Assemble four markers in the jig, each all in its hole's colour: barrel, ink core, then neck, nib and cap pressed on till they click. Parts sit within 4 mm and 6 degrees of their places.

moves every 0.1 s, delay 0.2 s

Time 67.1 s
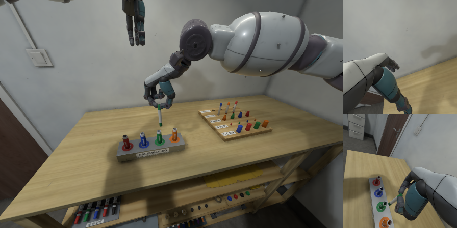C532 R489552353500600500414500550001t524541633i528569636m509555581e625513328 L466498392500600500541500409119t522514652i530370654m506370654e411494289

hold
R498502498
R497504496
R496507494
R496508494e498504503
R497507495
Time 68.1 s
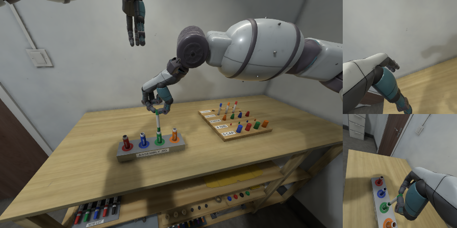C532 R486557350500600500414500550001t524541633i528569636m509555581e624514329 L466498392500600500541500409119t522514652i530370654m506370654e411494289

hold
Ri500496497m500501499
R500500500
R500501500
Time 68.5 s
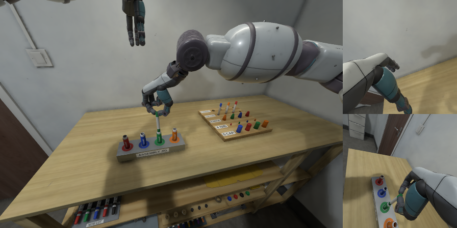C532 R486559350500600500414500550001t524540633i528569636m509555581e624514329 L466498392500600500541500409119t522514652i530370654m506370654e411494289

R500506500
R500512500
R501518500
R501521500
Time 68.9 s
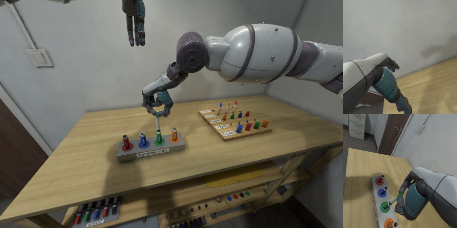C532 R486561350500600500414500550001t524540633i527569635m509556581e624515329 L466498392500600500541500409119t522514652i530370654m506370654e411494289

R501523500e500511502
R500524500e502511502
R500523500e500510502
R500521499e502507501
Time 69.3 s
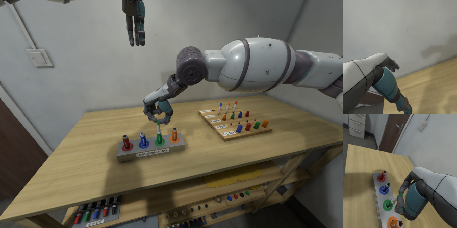C532 R487571351500600500414500550001t524540633i527569635m509556581e625519330 L466498392500600500541500409119t522514652i530370654m506370654e411494289

R500517499e501507501
R500512500
R501506500
hold
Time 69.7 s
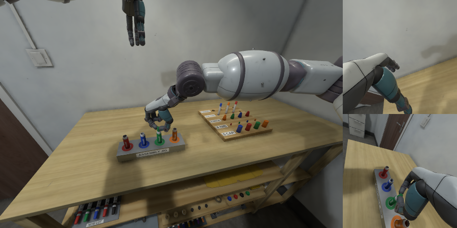C532 R487578350500600500414500550001t524540633i527569635m509556581e625522330 L466498392500600500542500409119t522514652i530370654m506370654e411494289

hold
hold
R500501500t500502499i500498499
R500502500t499500500i500499500
Rt500499500i500501500
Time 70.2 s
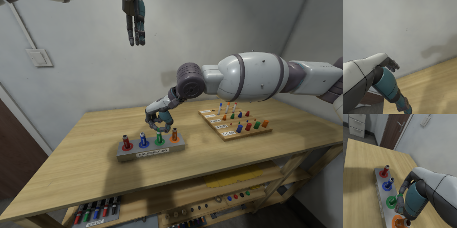C532 R487579350500600500414500550002t524540633i527569635m509556581e625522330 L466498392500600500541500409119t522514652i530370654m506370654e411494289

hold
Rt501499500i500501500
Rt501499500i500501500
R500494501t500495500i499506500m500500501
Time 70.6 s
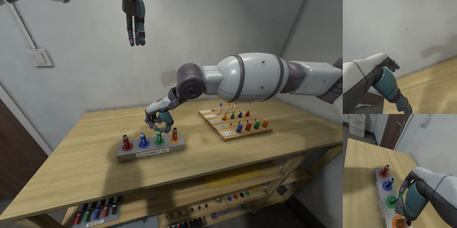C532 R487579350500600500414500550004t524539633i527570636m509556581e625522330 L466498392500600500541500409119t522514652i530370654m506370654e411494289

R500487501t500492500i499511500m500499506
R505479504t499490502i498513500m500499509
R513475508t500494500m500499508
R527480516t500498500m500500506e520503485
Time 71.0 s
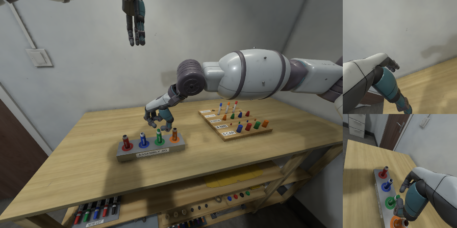C532 R488574351500600500414500550016t524531634i526581636m509554586e626520329 L466498392500600500541500409119t522514652i530370654m506370654e411494289

R538489523t500501499e528511480
R544497528t500502500e532516477
R546500529e528516477
R546500529m500500501e526514477
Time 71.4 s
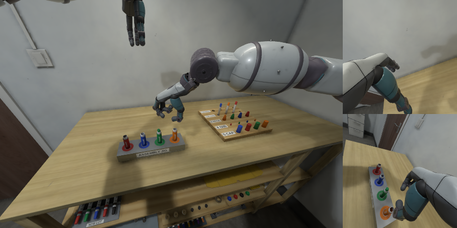C532 R502569360500600500414500550019t524530633i525585636m509554592e637524321 L466498392500600500541500409119t522514652i530370654m506370654e411495289

R545500528e523512478
R545500528e520512480
R545501528
R545501529
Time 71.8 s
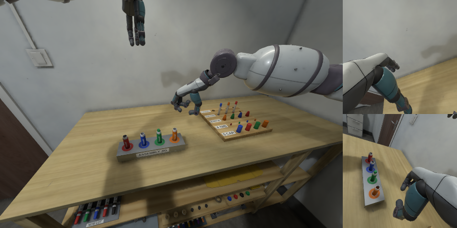C532 R522568372500600500414500550019t524531634i525585636m509554593e647530311 L466498392500600500541500409119t522514652i530370654m506370654e411494289

R545501529
R546500529
R546500528
R545500528
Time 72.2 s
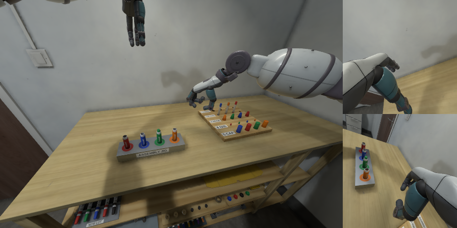C532 R545569386499600500414500550019t524531634i525585636m509554593e653534304 L466498392500600500541500409119t522514652i530370654m506370654e411494289

R545500529
R545500529
R545500529
R545501528
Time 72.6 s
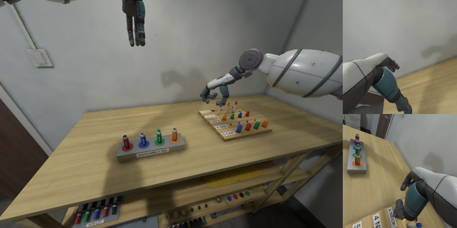C532 R562569397499600500414500550019t524531634i525585636m509554593e656535301 L466498392500600500541500409119t522514652i530370654m506370654e411494289

R546501528e501503501
R546500529e499503503
R545501529
R544500529
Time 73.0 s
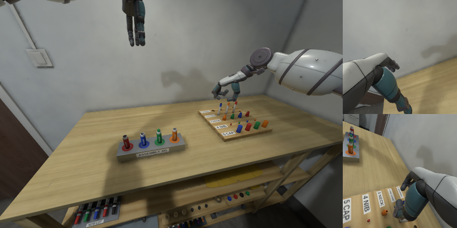C532 R582569409499600500414500550019t524531634i525585636m509554593e656536301 L466498392500600500541500409119t522514652i530370654m506370654e411494289

R544501528
R542503526
R538505523
R526510516
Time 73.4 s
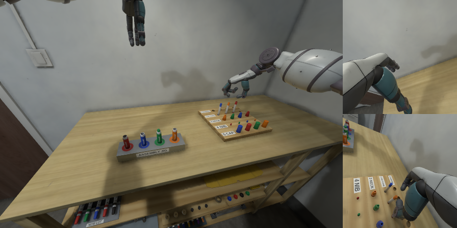C532 R601569421499600499414499550019t524531634i525585636m509554593e653534305 L466498392500600500541500409119t522514652i530370654m506370654e411494289

R513514509
R504512503
R500507500
hold
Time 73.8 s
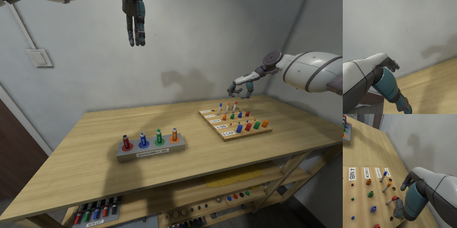C532 R609575426500600500414500550019t524531634i525585636m509554593e651534307 L466498392500600500541500409119t522514652i530370654m506370654e411494289

hold
hold
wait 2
R499502499t500503500i501496500
R499504498t500505500i501495500
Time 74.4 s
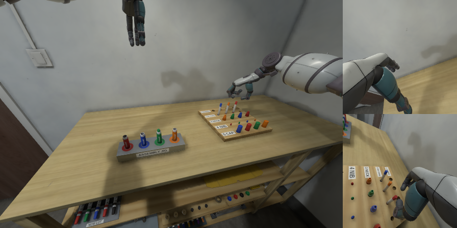C532 R609575426500600500414500550019t524531634i525585636m509554593e651534307 L466498392500600500541500409119t522514652i530370654m506370654e411494289

R499508498i501495500
R499510498i501495500
R499511498t500502500i501495500
R499511498i500495500
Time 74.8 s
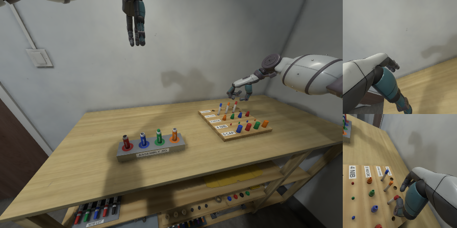C532 R608578425500600500414500550011t524535634i526579636m509554593e652535306 L466498392500600500541500409119t522514652i530370654m506370654e411494289

R499509499t500503500i500495500
R500506500t499503500i500495500
R500503500t500504500i501495500
Rt500504500i501495500
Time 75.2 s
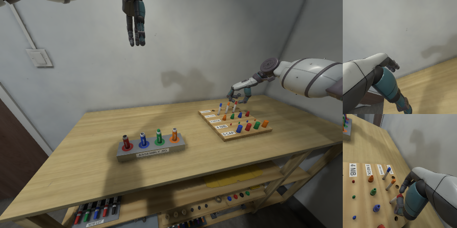C532 R608582424500600500414500550005t524538634i527573636m509554593e653536305 L466498392500600500541500409119t522514652i530370654m506370654e411494289

Rt500501500i500498500
Rt500501498i500498498m500500499
Rt500503498i500497498m500499496
hold
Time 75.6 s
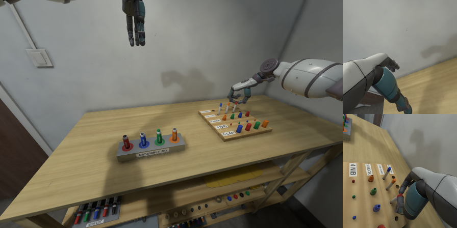C532 R608582424500600500414500550002t524540633i527570635m509554592e653536305 L466498392500600500541500409119t522514652i530370654m506370654e411494289

Rt501504499i501496499m500500496
Rt501504499m500500496
Rm500500496
Rm500500496
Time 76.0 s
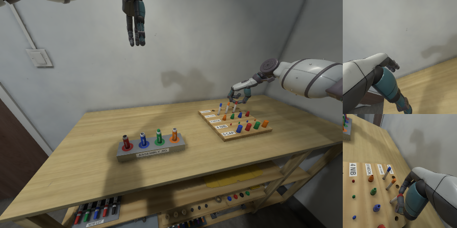C532 R608582424500600500414500550001t524540633i528569636m509554587e653536305 L466498392500600500541500409119t522514652i530370654m506370654e411494289

hold
R500495500m500500497
R500487500
R499475500m500501498
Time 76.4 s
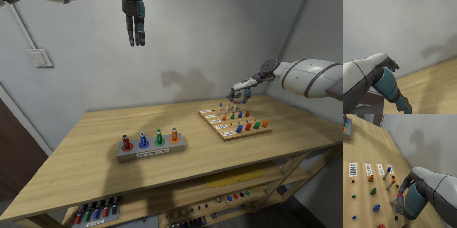C532 R608580424500600500414500550001t524540633i528569636m509554583e653536305 L466498392500600500541500409119t522514652i530370654m506370654e411494289

R497464499e498496503
R491456496
R485454492
R476454488
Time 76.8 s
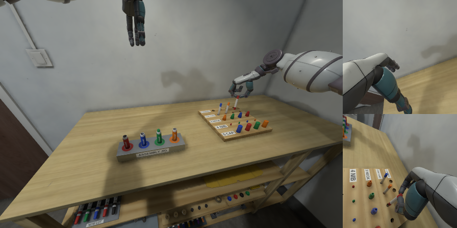C532 R605565423500600500414500550001t524541633i528569636m509555581e652534306 L466498392500600500541500409119t522514652i530370654m506370654e411494289

R470460485
R463468482
R459474479
R456481477
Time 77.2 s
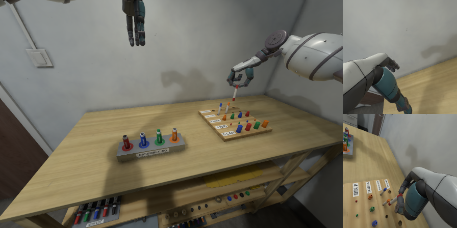C532 R594550417500600500414500551001t524541633i528569636m509555581e651530306 L466498392500600500541500409119t522514652i530370654m506370654e411494289

R455486477e499501502
R454491476e499500501
R454495476e498497502
R453496476e497496503
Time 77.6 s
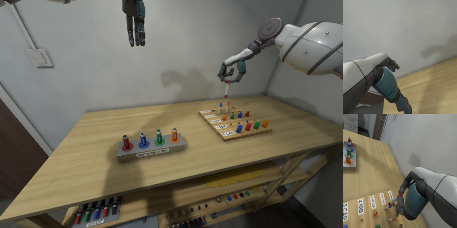C532 R572543406501600500414501551001t524541633i528569636m509555581e651529307 L466498392500600500542500409119t522514652i530370654m506370654e411494289

R453498476e496496504
R453500476e495495505
R453502475e493497508
R453502475e492496509
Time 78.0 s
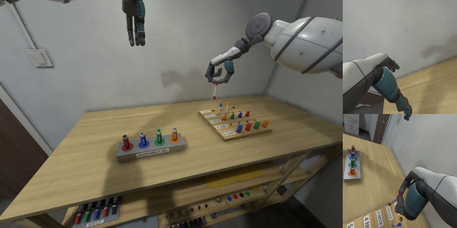C532 R554542397501600500414501551001t524541633i528569636m509555581e649526309 L466498392500600499542500409119t522514652i530370654m506370654e411494289

R453502476
R453502476
R453502476
R453502475
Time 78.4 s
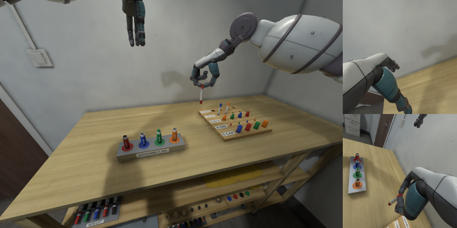C532 R531543385501600500414501551001t524541633i528569636m509555581e645524313 L466498392500600500542500409119t522514652i530370654m506370654e411494289

R453502475e482489515
R453502476e481490516
R453502476e478488517
R453501476e475487518
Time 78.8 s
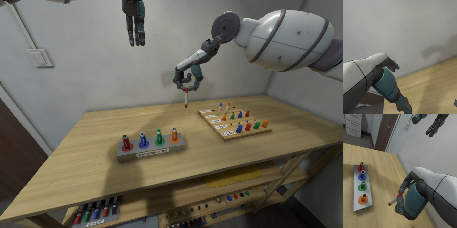C532 R510544374500600500414500551001t524541633i528569636m509555581e637518320 L466498392500600500542500409119t522514652i530370654m506370654e411494289

R453502475
R453502476
R453502476
R453502476e467485517
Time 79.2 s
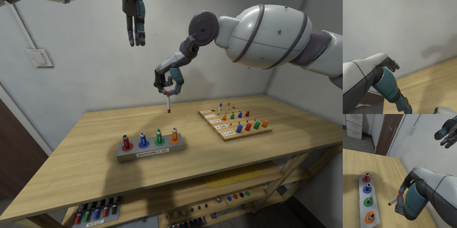C532 R492545365501600500414501551001t524541633i528569636m509555581e625511328 L466498392500600499542500409119t522514652i530370654m506370654e411494289

R453502475e464486517
R453503475e461485516
R453503476e460484514
R457504478e461486512
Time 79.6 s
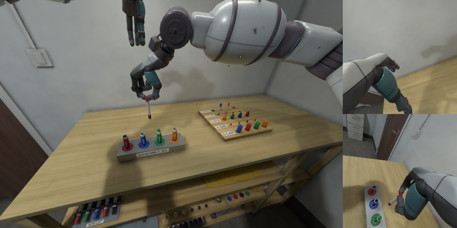C532 R469546353500600500414501551001t524541633i528569636m509555581e608504335 L466498392500600499542500409119t522514652i530370654m506370654e411494289

R462507480e464489510
R475512486e475495507
R488515493e489503505
R497511498
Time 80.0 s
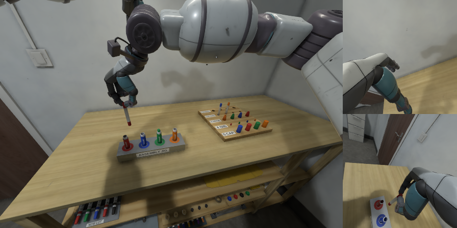C532 R455549346501600500414501551001t524541633i528569636m509555581e594499340 L466498392500600500541500409119t522514652i530370654m506370654e411494289

R500507500
hold
hold
hold
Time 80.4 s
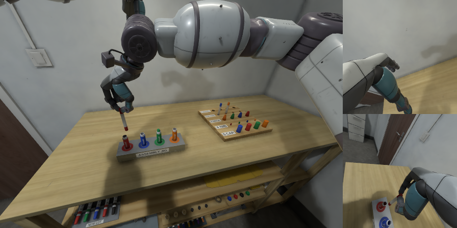C532 R454553346500600500414500550001t524541633i528569636m509555581e593500340 L466498392500600500541500409119t522514652i530370654m506370654e411494289

hold
hold
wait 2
R498502498
R497504495
